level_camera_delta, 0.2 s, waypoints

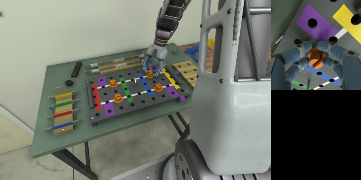R 87 433 536, -16 98 -10, 86 9 -51, 7, tips 19 -14 144, 18 10 143, -18 20 146, -18 -19 146. Camera 461, 0 73 68, 100 0 0

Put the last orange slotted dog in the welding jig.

R499502500500500500499t500500500i500500500m500491497r500508498
